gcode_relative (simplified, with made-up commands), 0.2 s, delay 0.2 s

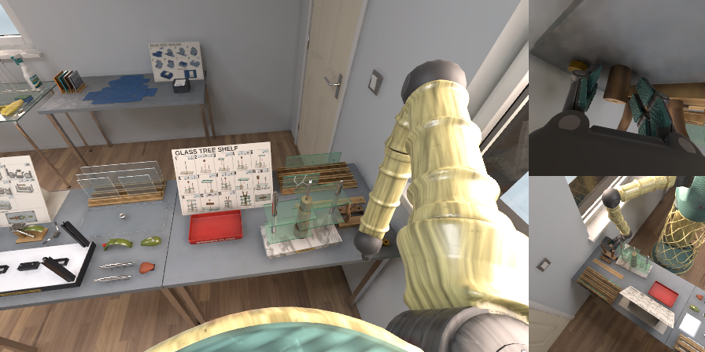R 454 -641 25, 35 -61 -71, 87 50 0, 60. Base. Head -23 45. Camera 125 -33 895, 65 -27 -71, -38 -92 0

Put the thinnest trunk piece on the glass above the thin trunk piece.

G91 G1 X0.3 Y-0.7 Z0.3 A0.0 B0.0 C0.0 S19.7
